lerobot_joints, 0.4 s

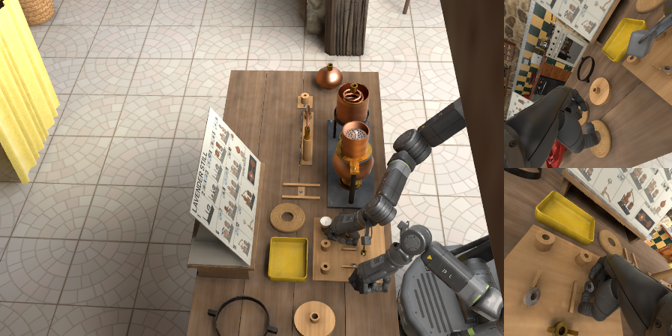R joints 50 -1 -64 73 4 -93 82, 537 22 4, 0 0 -100, 90 -43 0, 14, tips 17 26 106, 17 68 108, 6 44 74, -10 40 66, -21 39 59. L joints 56 52 -54 112 34 -84 32, 518 288 145, 6 34 -94, -99 17 0, 14, tips 17 -27 106, 18 -68 108, 6 -44 74, -10 -40 66, -22 -39 60. Torso joints 276. Base. Camera 830 1100 1636, -1 -66 -75, -99 8 -5
{"right_j1.pos": 50.4, "right_j2.pos": -0.5, "right_j3.pos": -63.5, "right_j4.pos": 72.9, "right_j5.pos": 4.5, "right_j6.pos": -92.5, "right_j7.pos": 81.9, "right_grip.pos": 15, "right_thumb_x.pos": 16.9, "right_thumb_y.pos": 26.5, "right_thumb_z.pos": 106.2, "right_index_x.pos": 17.5, "right_index_y.pos": 67.6, "right_index_z.pos": 107.7, "right_middle_x.pos": 5.7, "right_middle_y.pos": 43.8, "right_middle_z.pos": 73.8, "right_ring_x.pos": -9.6, "right_ring_y.pos": 40.5, "right_ring_z.pos": 65.7, "right_little_x.pos": -20.9, "right_little_y.pos": 39.5, "right_little_z.pos": 59.2, "left_j1.pos": 55.7, "left_j2.pos": 51.9, "left_j3.pos": -53.5, "left_j4.pos": 112.1, "left_j5.pos": 34.2, "left_j6.pos": -84.3, "left_j7.pos": 31.7, "left_grip.pos": 14, "left_thumb_x.pos": 17.3, "left_thumb_y.pos": -26.7, "left_thumb_z.pos": 106.4, "left_index_x.pos": 17.5, "left_index_y.pos": -67.6, "left_index_z.pos": 107.6, "left_middle_x.pos": 6.4, "left_middle_y.pos": -43.6, "left_middle_z.pos": 74.1, "left_ring_x.pos": -9.6, "left_ring_y.pos": -40.4, "left_ring_z.pos": 65.9, "left_little_x.pos": -21.6, "left_little_y.pos": -39.5, "left_little_z.pos": 59.6, "t1.pos": 276.3, "forward.pos": 0.0, "left.pos": 0.0, "turn_left.pos": 0.0}

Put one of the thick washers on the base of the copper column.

{"right_j1.pos": 50.3, "right_j2.pos": -0.5, "right_j3.pos": -63.5, "right_j4.pos": 72.8, "right_j5.pos": 4.5, "right_j6.pos": -92.4, "right_j7.pos": 81.9, "right_grip.pos": 6, "right_thumb_x.pos": 17.9, "right_thumb_y.pos": 31.7, "right_thumb_z.pos": 106.3, "right_index_x.pos": 18.5, "right_index_y.pos": 59.6, "right_index_z.pos": 107.6, "right_middle_x.pos": 5.6, "right_middle_y.pos": 43.8, "right_middle_z.pos": 73.7, "right_ring_x.pos": -9.7, "right_ring_y.pos": 40.7, "right_ring_z.pos": 65.6, "right_little_x.pos": -21.2, "right_little_y.pos": 39.4, "right_little_z.pos": 59.2, "left_j1.pos": 55.7, "left_j2.pos": 51.9, "left_j3.pos": -53.5, "left_j4.pos": 112.1, "left_j5.pos": 34.2, "left_j6.pos": -84.3, "left_j7.pos": 31.7, "left_grip.pos": 15, "left_thumb_x.pos": 17.2, "left_thumb_y.pos": -26.5, "left_thumb_z.pos": 106.4, "left_index_x.pos": 17.5, "left_index_y.pos": -67.6, "left_index_z.pos": 107.5, "left_middle_x.pos": 6.4, "left_middle_y.pos": -43.6, "left_middle_z.pos": 74.2, "left_ring_x.pos": -9.6, "left_ring_y.pos": -40.5, "left_ring_z.pos": 65.9, "left_little_x.pos": -21.5, "left_little_y.pos": -39.5, "left_little_z.pos": 59.6, "t1.pos": 276.3, "forward.pos": 0.0, "left.pos": 0.0, "turn_left.pos": 0.0}
